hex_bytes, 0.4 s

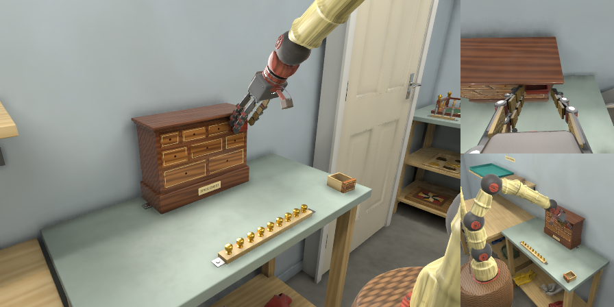R 44 236 909, -39 79 47, 75 -2 66, 63. Base. Camera 462, 0 35 94, 100 0 0

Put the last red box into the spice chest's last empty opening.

75480378F8077FF84085A800800800
